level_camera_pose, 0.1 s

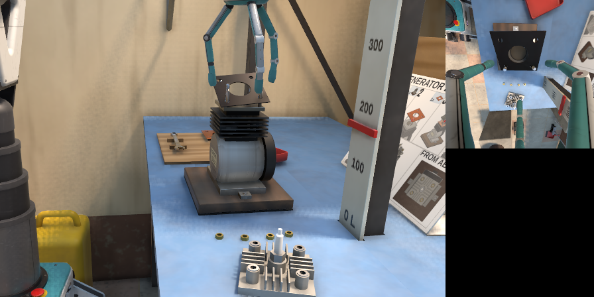R 54 102 812, 8 100 2, 95 -7 -30, 129, tips 0 -71 200, 61 35 200, -61 36 200. Camera 1121, 1 29 96, 100 -5 0
R513525453508600502595493470129t500500500i500500500m500500500

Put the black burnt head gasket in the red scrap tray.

R514530452511599502595491470130
